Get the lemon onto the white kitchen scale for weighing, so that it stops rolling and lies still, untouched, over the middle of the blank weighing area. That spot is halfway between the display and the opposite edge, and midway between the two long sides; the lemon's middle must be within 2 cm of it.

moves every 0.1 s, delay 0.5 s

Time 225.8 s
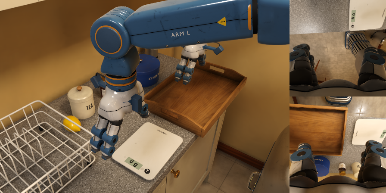C536 R541601432500600500438500421114t500428616i515570617m485570617e617531429 L488590347500600500561500579115t500572616i515429617m485429617e562524325

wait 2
Le501499506
Le502498510
Le503498510
Lt500499500i500501500m500501500e503499509
L500501502501499502500t500494500i500507500m500507500
R501499499 L499504507503498506500t500488500i500512500m500512500
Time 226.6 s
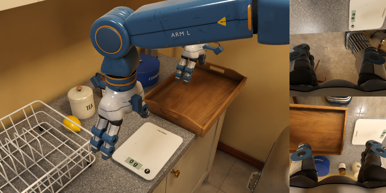C536 R541601432500600500439500421114t500428616i515570617m485570617e617531429 L488590347500600500561500579115t500572616i515429617m485429617e562524326

L498510514504498509500t500488500i500511500m500511500
L496515522505497510500t500489499i500511499m500511499
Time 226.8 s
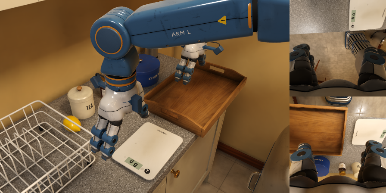C536 R541601432500600500439500421114t500428616i515570617m485570617e617531429 L488590347500600500561500579115t500572616i515429617m485429617e562524328

L494520530506497511500t500490499i500510499m500510499
L492524536506497512500t500497500i500503500m500503500
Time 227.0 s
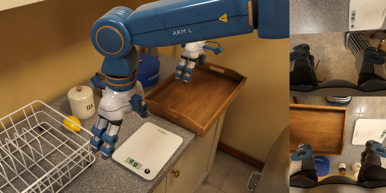C536 R541601432500600500439500421114t500428616i515570617m485570617e617531429 L488590347500600500561500579115t500571616i515430617m485430617e563524329

L492526539506496514500
L492527539507496515500t500499500i500501500m500501500
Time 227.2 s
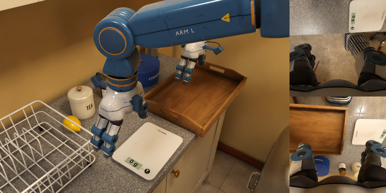C536 R541601432500600500439500421114t500428616i515570617m485570617e617531429 L488591349494600503560501580104t500565616i515438618m485438618e565522328

L492527539508496515500t500489500i500509500m500509500
L492527540508495516500t500479498i500517499m500517499
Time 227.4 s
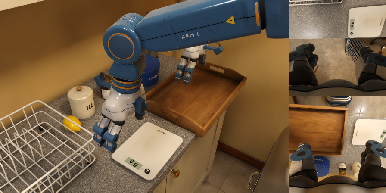C536 R541601432500600500439500421114t500428616i515570617m485570617e617531429 L487595355486599507558503582092t500558616i515443618m485443618e565522329

L492528540508495516500t500498500i500502500m500502500
L491528540508496517500
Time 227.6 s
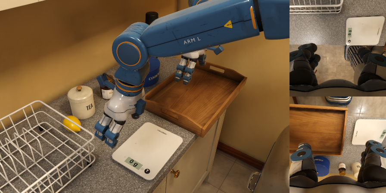C536 R541601432500600500439500421114t500428616i515570617m485570617e617531429 L485601363477597510555504583087t500555616i515446617m485446617e565522332

L489528539508495517500
L487528538508495517500
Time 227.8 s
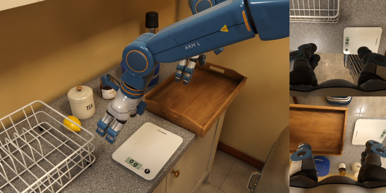C536 R541601432500600500439500421114t500428616i515570617m485570617e617531429 L483607372466593515552506585087t500556616i515446617m485446617e564523337

L483528536508495517500
L479528534508496516500
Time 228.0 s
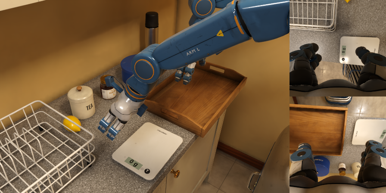C536 R541601432500600500439500421114t500428616i515570617m485570617e617531429 L481613381455587518548507587067t500545616i515455617m485455617e564525344

L475528531507496516500
L471528527507495516500
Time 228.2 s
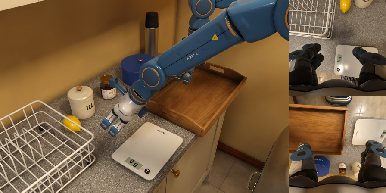C536 R541601432500600500439500421114t500428616i515570617m485570617e617531429 L479619389444580522545507589074t500549616i515452618m485452618e564528356

L468526524507496515500
L465523519507496514500
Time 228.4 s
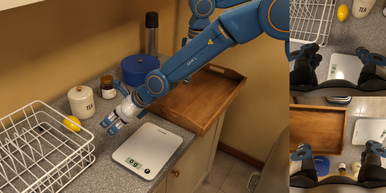C536 R541601432500600500439500421114t500428616i515570617m485570617e617531429 L476625397434571524540507591079t500551616i515450617m485450617e564535369

L467520513506496513500
L473516509506497512500
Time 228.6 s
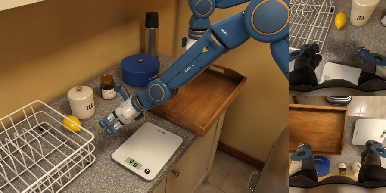C536 R541601432500600500439500421114t500428616i515570617m485570617e617531429 L471631405426562525537506593080t500552616i515450617m485450617e563545380

L481511506505497511500e493536506
L488507503504497509500e496527504
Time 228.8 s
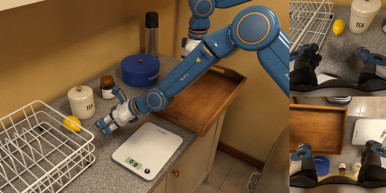C536 R541601432500600500439500421114t500428616i515570617m485570617e617531429 L464637410418552526533505594080t500552616i515450617m485450617e562557388

L494504501503498506500e499519504
hold
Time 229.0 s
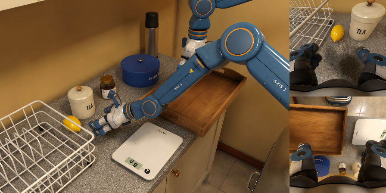C536 R541601432500600500439500421114t500428616i515570617m485570617e617531429 L457642414413542525529503596080t500552616i515450617m485450617e559569393

L500500500
hold
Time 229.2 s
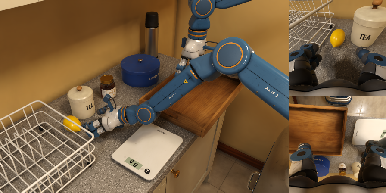C536 R541601432500600500439500421114t500428616i515570617m485570617e617531429 L451645416409534525527501596080t500552616i515450617m485450617e558577394

Lt500499500i500501500m500501500
L496501501t500495500i500505500m500505500
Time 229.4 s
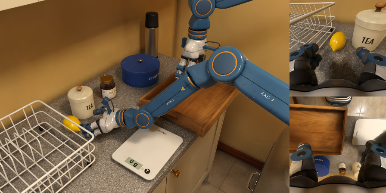C536 R541601432500600500439500421114t500428616i515570617m485570617e617531429 L449647417407528524525500597080t500552616i515450617m485450617e557582395

L490504502
L480508504500500501500t500495500i500505500m500505500
